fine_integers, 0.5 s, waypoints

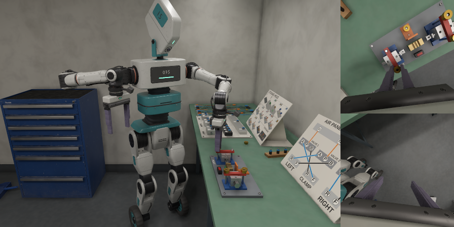R 345 -369 209, 0 0 -100, 44 -90 0, 100. L 573 66 90, 0 0 -100, 62 -78 0, 23. Base. Camera 1406 -656 602, -84 45 -29, 48 88 -2
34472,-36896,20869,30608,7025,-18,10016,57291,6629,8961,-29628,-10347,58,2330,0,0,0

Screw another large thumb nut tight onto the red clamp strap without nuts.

34473,-36899,20868,30609,7026,-16,10016,57285,6618,8970,-30713,6410,27,1435,-6,4,-1
